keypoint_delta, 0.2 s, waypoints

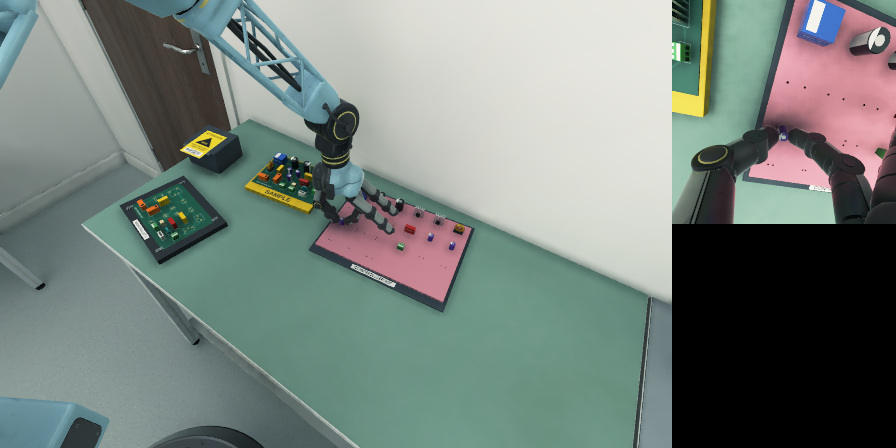R 20 634 580, 9 100 -2, 96 -10 -27, 9, tips 0 -18 176, 30 125 157, 0 15 178, -30 125 157. Camera 674, 1 75 66, 100 -1 0

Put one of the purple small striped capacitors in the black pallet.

R499492500510499498492501504t500507497i500493506m500489495r500493506
